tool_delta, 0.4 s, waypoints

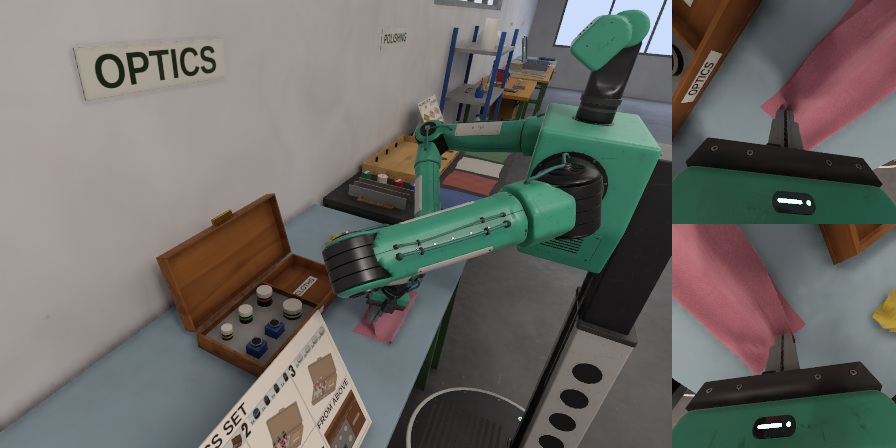R 242 781 1053, -30 94 16, -59 -31 74, 1. L 153 781 881, -30 94 16, 95 28 12, 2. Base. Camera 829, 3 48 88, 100 -6 0

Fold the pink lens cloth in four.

R502502524498501502499 L500498524502501500499 B500500500
